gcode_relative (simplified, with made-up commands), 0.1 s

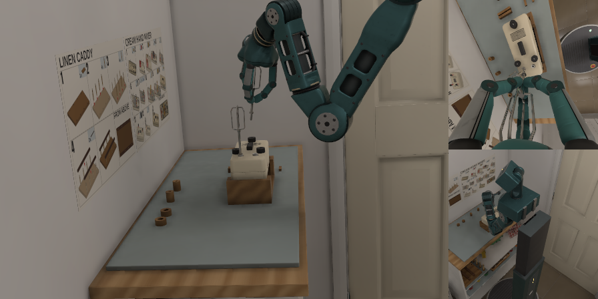R 430 -161 277, 20 -18 -96, -61 74 -27, 2, tips 0 -10 151, 8 4 150, -7 4 150. Base. Camera 311 1291 527, 13 -96 -25, -99 -12 -8

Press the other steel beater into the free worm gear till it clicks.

G91 G1 X-0.8 Y0.1 Z-12.1 A1.5 B1.6 C0.9 S0.0
